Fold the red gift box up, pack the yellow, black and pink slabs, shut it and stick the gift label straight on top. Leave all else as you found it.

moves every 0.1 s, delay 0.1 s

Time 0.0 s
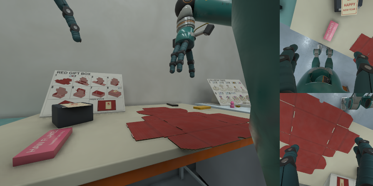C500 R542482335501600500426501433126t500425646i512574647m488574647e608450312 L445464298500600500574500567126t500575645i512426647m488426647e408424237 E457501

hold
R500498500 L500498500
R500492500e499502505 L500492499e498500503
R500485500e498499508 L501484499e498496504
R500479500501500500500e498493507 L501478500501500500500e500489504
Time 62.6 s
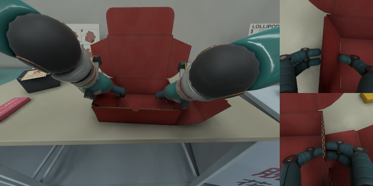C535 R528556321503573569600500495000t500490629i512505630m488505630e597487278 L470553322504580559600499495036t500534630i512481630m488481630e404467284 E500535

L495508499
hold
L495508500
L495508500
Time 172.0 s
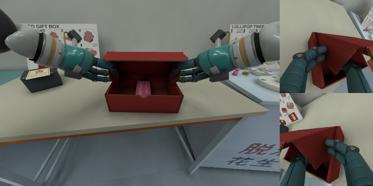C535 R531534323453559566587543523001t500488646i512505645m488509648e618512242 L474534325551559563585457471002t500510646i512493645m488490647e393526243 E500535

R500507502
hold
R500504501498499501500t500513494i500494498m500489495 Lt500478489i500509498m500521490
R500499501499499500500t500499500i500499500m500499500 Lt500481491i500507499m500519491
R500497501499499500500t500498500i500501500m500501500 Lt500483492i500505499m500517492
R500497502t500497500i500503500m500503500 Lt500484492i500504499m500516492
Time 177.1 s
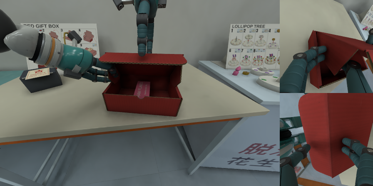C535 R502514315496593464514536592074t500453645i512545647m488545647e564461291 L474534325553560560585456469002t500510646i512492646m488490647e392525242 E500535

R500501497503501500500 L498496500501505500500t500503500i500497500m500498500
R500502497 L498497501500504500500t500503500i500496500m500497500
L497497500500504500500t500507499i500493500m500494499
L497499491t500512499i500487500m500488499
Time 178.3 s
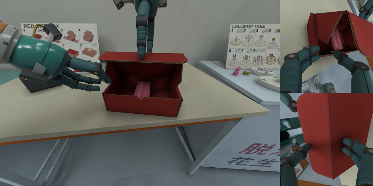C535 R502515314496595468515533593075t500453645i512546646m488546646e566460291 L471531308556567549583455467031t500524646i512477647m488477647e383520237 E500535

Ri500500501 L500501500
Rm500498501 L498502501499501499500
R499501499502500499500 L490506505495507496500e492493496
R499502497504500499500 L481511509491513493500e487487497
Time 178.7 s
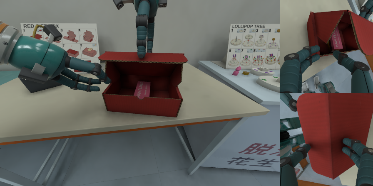C535 R502515314496594468515533593075t500453645i512546646m488546646e566460291 L470532308556567548583454467031t500524646i512477647m488477647e382519237 E500535

R500502496505500500500 L480513514491513493500
R500502497506500500500i500499500 L486513516493510494500
R500502497506500499500 L496513518496506496500
R500502497505500499500 L503514517
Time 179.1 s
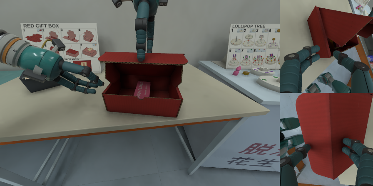C535 R502515313497597476515524596075t500453645i512546647m488545647e569459290 L463537314570566527571442460031t500524646i512477647m488477647e379515238 E500535

R500502497505500500500 L504515511
R500502497505500500500 L503514505
R500502496506500499500 L501509502
R500503497507501499500
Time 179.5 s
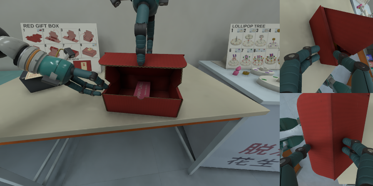C535 R502516312498599484515517597075t500453645i512546647m488546647e571458290 L465543318571565526569441459031t500525646i512477647m488477647e383517241 E500535

R500508500510500499500t500500501 Lt500498500
R500512503513500498500
R500513505511500498500
R501513508507500499500 Lt500497500
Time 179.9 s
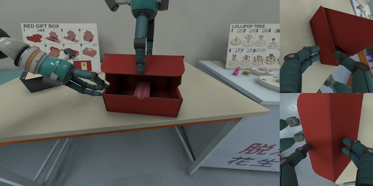C535 R502519313500600500516500599075t500453646i512545647m488545647e573457290 L465543318571565526569441459032t500526646i512477647m488477647e383518241 E500535

R501514509504500500500t500501500 Lt500497499
R502515509 Lt500496499
R501515509
R501515509t500503500m500500501
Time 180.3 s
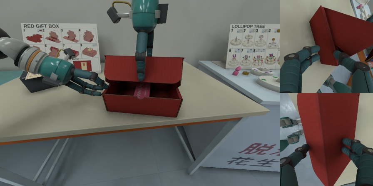C535 R502525316501600505516495599077t500451646i512545647m488545647e573459290 L465543318571565526569441459031t500525645i512477647m488477647e383518241 E500535

R501510506m500500501
Rt500505500m500500501 Lt500496500
Rm500499500
Ri500498500m500498500
R500504502i500497500 Lt500496499
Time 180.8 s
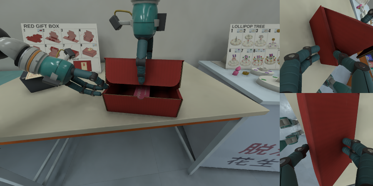C535 R503527318501600505516495599077t500451646i512545647m488546647e572461290 L465543318571565526569441459031t500525646i512477647m488477647e383518241 E500535

R500510501t500501500i500499500m500499500
R500516499499500500500t500499500i500501500m500501500 Lt500496499
R500518496501500500500t500498500i500503500m500503500e500505500 Lt500496499
R500517494503500500500
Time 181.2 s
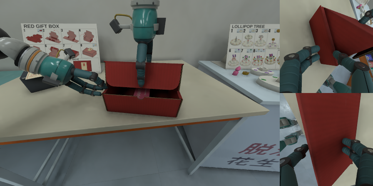C535 R502529318501600505516494599078t500449646i512545646m488545647e572462290 L465543318571565526569441459030t500524645i512477647m488477647e383518241 E500535

R500515494503500500500m500501501
R500514495 L500502500
R499508498493500500500t500504500i500500501 L496495501
R498502500485500501500t500505500i500499501m500498501 L491487501t500496500
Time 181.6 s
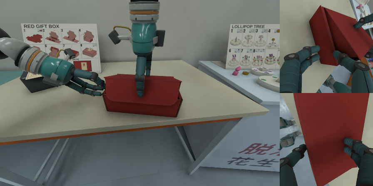C535 R502535315501599511516489598087t500445645i512549646m488550646e573463290 L465543318571565526569440459030t500524645i512477647m488477647e383518241 E500535

R498501500482500502500t500506500m500497501 L482480503t500498500
R498505499484500503500t500505501i500498501 L474478504t500502501
R498509497489500502500t500503500i500498500m500499500 L470478504t500503500
R499510497t500504500i500496500m500496500 L471480503t500503500
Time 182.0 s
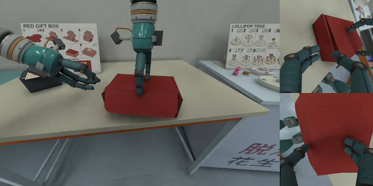C535 R501535314499600491516509598083t500450646i512549647m488551647e570466290 L458535319571566527570441459027t500521645i512477647m488477647e379513241 E500535

R499510497t500507500i500493500m500493500 L482488502
Rt500508500i500492500m500491500
Rt500496500i500501500m500498500
Rm500499501
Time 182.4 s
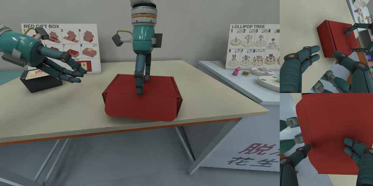C535 R501536315499599490517510598075t500457646i512548646m488550646e570467290 L450530320571566526570441459030t500524645i512477647m488477647e376509240 E500535

Ri500502501
hold
L499499502
Rm500496502
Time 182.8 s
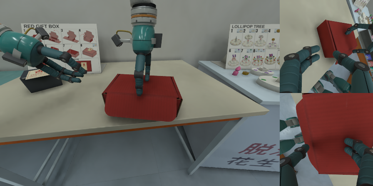C535 R501536314499599490516510598083t500450646i512550646m488551646e570467290 L450530320571566526570441459030t500524645i512477647m488477647e376509240 E500535

hold
Rm500495502
Ri500500501
Rm500495501
R500502496i500499501m500498501 L506504498
R500492494494499501500t500504500i500496500m500496500 L518509493
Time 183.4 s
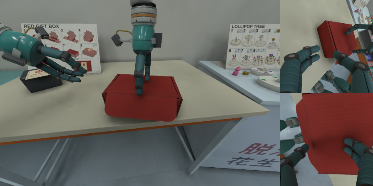C535 R501536314499599490516510598082t500450646i512549647m488551647e570467290 L450530320571566526570441459030t500524645i512477647m488477647e376509240 E500535

R500482494494500501500t500508500i500492500m500493500 L527513490
R500474496496500501500t500510500i500491500m500492500 L529514489
R500473495496500501500t500509500i500492500m500493500 L525516493
R500474495496500500500t500495500i500501500m500499500 L517519500
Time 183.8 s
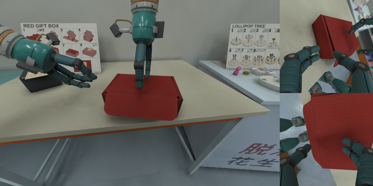C535 R501529312498599485516515598070t500457646i512543647m488545647e570464290 L459534316571566527570441459030t500524645i512477647m488477647e378512240 E500535

R500475496497500500500t500494500i500505500m500503500 L509519504
R500475495497500500500i500505500 L504518503
R500481496 L501513502
R500491498
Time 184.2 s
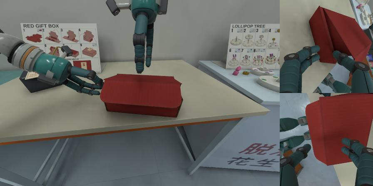C535 R501518310498598481516520597073t500454646i512544647m488545647e571459290 L464542317571566526570441459030t500524645i512477647m488477647e382516241 E500535

R501499500499500500500
hold
hold
hold
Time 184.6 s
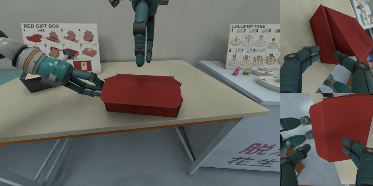C535 R502516309497598479516521597074t500454646i512545647m488545647e571458290 L465543317571565527570441459031t500525645i512477647m488477647e382517241 E500535

R513498494499508506500t500504500i500496500m500496500
R526496488498515513500t500505500i500495500m500495500 Lt500499501
R534496485497519516500 Lt500498500
R534496484496519516500t500504500i500496500m500495500 Lt500497500
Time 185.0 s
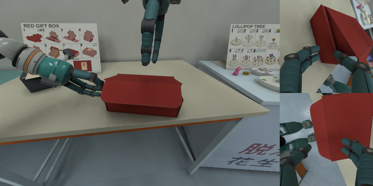C535 R507515307487597479524523594069t500457646i512542647m488543647e582459287 L465543317571565527569441459032t500526646i512477647m488477647e382517241 E500535

R532496485496519516500t500503500m500497500e561506467
R531496485496518516500
R531497485497518516500t500503500i500497500m500497500
R530498486497518516500t500501500i500499500m500499500
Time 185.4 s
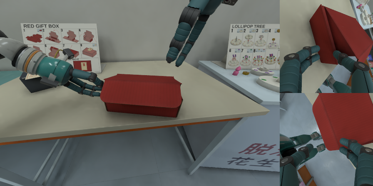C535 R520513300459590483543535583061t500460646i512539647m488539647e609462273 L464543317571565527569441459031t500525646i512477647m488477647e382517241 E500535

R526501487496518516500
R520505488496519516500t500499500 Lt500498500
R514509490497519515500
R510512491497518515500
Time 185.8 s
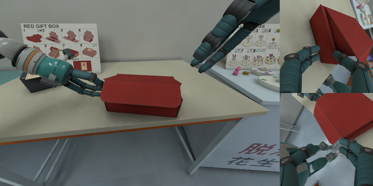C535 R530513294436576494554550568059t500462646i512538647m488538647e627464253 L464543317571565527569441459030t500524646i512477647m488477647e382517241 E500535

R508514491497518516500
R508514491497518516500
R507514491497518516500
R506515492497518516500
